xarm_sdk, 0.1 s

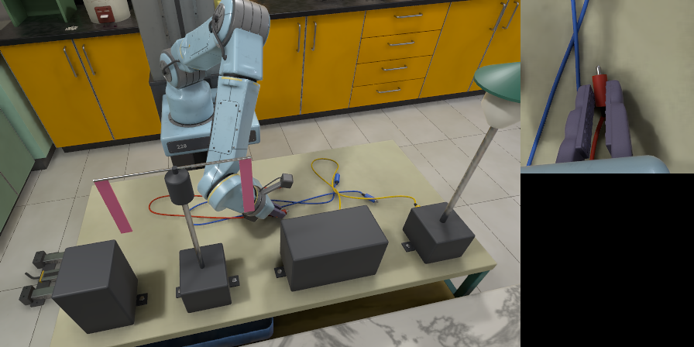R 552 188 19, -12 67 -74, 98 19 1, 12. Base. Camera 1054 58 631, -72 12 -68, 20 98 -3
arm.set_servo_cartesian([551.8, 187.9, 19.1, 178.9, -42.7, 101.9])
arm.set_gripper_position(144)
base.move(0.0, 0.0, 0.0)

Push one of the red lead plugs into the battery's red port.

arm.set_servo_cartesian([553.8, 189.1, 32.8, 178.9, -42.7, 100.0])
arm.set_gripper_position(0)
